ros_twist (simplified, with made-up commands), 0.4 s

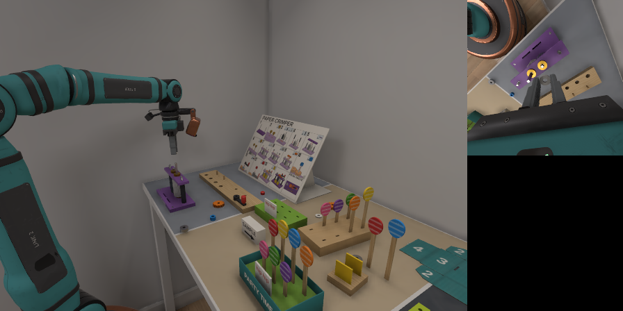R 533 107 992, 0 -1 -100, 70 71 -1, 21. Base. Camera -48 -721 1281, 71 63 -31, 66 -75 -4

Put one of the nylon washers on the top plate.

twist: {linear: {x: 0.014, y: 0.085, z: -0.073}, angular: {x: 0.01, y: 0.00, z: 0.14}}
gripper: {position: 0.014}
cmd_vel: {linear: {x: 0.000, y: 0.000}, angular: {z: 0.000}}
